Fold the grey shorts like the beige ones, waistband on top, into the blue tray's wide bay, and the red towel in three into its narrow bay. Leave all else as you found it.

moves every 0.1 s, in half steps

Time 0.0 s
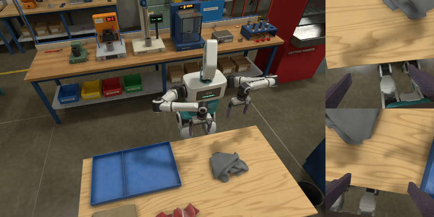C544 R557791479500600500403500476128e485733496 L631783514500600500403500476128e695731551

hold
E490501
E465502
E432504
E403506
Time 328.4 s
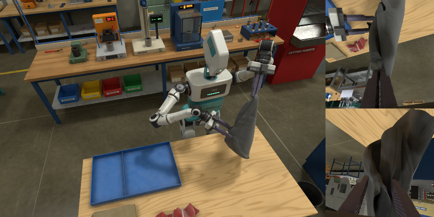C544 R601752447582544465539500592051e480757483 L617681453479579442598518488004e659686531

hold
hold
hold
hold
hold
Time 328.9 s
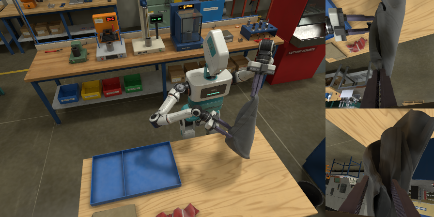C544 R601752447582544465539500592051e480757483 L617681453479579442598518488004e659686531

hold
hold
hold
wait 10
R500500500500500500491
hold
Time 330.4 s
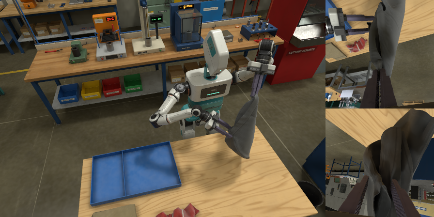C544 R601752447582544465540500592051e480757483 L617681453479579442598518488004e659686531

hold
hold
hold
hold
R500500500500500500492
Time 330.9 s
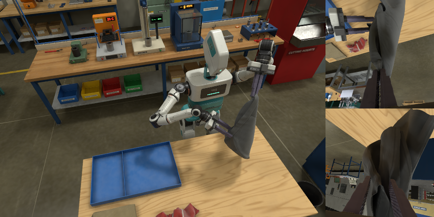C544 R601752447582544465540500592042e480757483 L617681453479579442598518488004e659686531

hold
R500500500500500500491
hold
R499500502500500500490
R499500502500500500490
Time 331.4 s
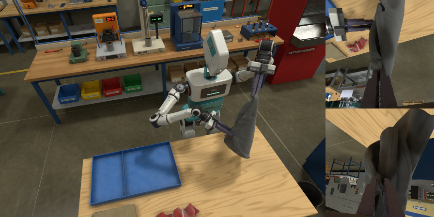C544 R601752447582544465539500592016e480757483 L617681453479579442598518488004e659686531

hold
hold
R500500500500500500493
hold
R500498500500500500504
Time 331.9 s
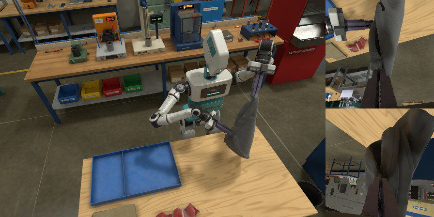C544 R601753447582544465540500592006e480757483 L617681453479579442598518488004e659686531

hold
R500500500500500500495
hold
R500500500
hold
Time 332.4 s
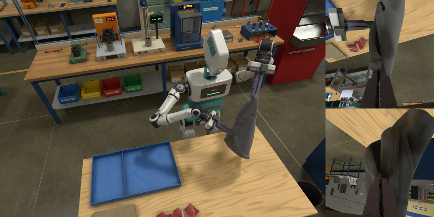C544 R601752447582544465540500592004e480757483 L617681453479579442598518488004e659686531

hold
hold
hold
hold
hold
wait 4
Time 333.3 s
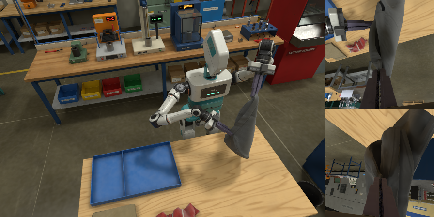C544 R601752447582544465539500592004e480757483 L617681453479579442598518488004e659686531

R478492504495496505500 L508500502501500502500
R457484507489492511500 L517502507503500503500
R448480507488490515500 L518502509505500505500e517500507
R451480503489490516500 L516502509505500505500
R454480500490490514500 L517504507503498505500
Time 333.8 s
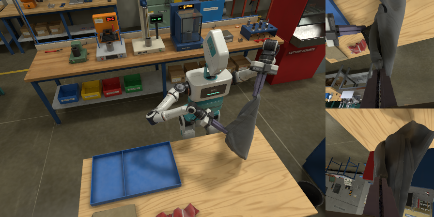C544 R591748448580549466533511594004e474753487 L621681455476580445597522489004e662686531

R459480499490490514500 L512506508503498503500
R462478496488492513500 L508504508505500504500
R462478494488492515500 L506504508505500505500
R465478490485490517500 L502506509505500505500
R468476487483488518500 L499508510505500504500
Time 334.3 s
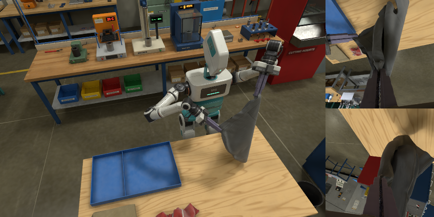C544 R581743446576556467522526594004e471748489 L623683457473581448596526491004e665688531

R467476483481488518500 L496508513505498504500
R468474481481488516500 L495510519503498503500
R471472477481490516500 L494510523503500503500
R474472474481490518500 L493510525505500505500
R474474472481490518500 L493512527507498506500
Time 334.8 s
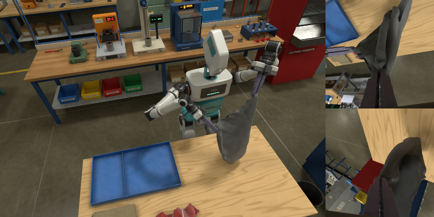C544 R572735441570562464506545589004e473743487 L622686462471582451595530493004e670690532

R474474472479488517500 L492514529505498504500
R479472471479488517500 L492514531505500504500
R481470472481490518500 L492512529505500504500
R487472473481490518500 L493514527505500504500e518506509
R490472475479490517500 L493516527505498504500
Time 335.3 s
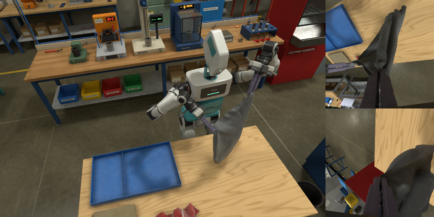C544 R567728433564566460488560579004e478738484 L619690469468583455594533495004e675692533

R496472478481488516500 L493514527505498504500
R497472481481488518500 L493514525505500504500
R499474481483488518500 L492514521505500504500
R500472484485488519500 L490516520505498504500
R502472484485486519500 L488516520505498504500
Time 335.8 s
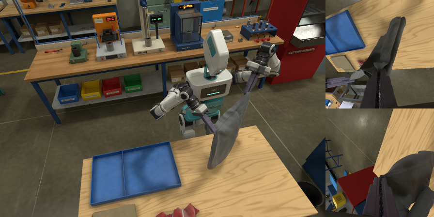C544 R566720427558569456469568566004e484731480 L617695476466584458593536498004e679694534

R502474484485486519500 L485516519505498504500
R502474484485486519500 L483516516506500502500
R500472484484486520500 L483518516506500502500
R502474484484488520500 L481518518505498504500
R504474487483488518500 L481518516505498504500
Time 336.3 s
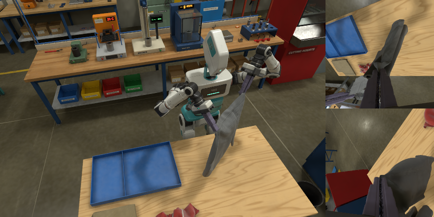C544 R567713423550573453448569551004e492723478 L612700480465586462592538501004e680696533

R502472486483486518500 L481518516505498504500
R502472484485486519500 L479520515505498504500e504502501
R504474485485486519500 L478520513
R504476487485488519500 L480518511504500501500
R500484492491492512500 L487512509504500501500
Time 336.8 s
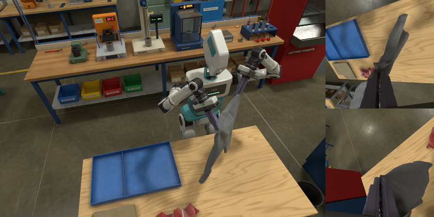C544 R568706419544574449431564533004e499716478 L607705484464586465592540504004e681698532

R501494498
hold
hold
hold
hold
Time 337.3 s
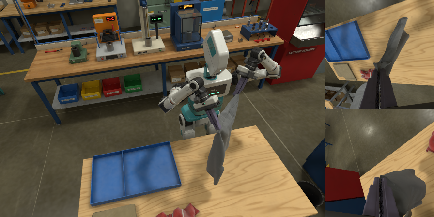C544 R568706419543574448429563531004e499715478 L606706484463587466592540504004e681698532

L502500499
hold
hold
hold
hold
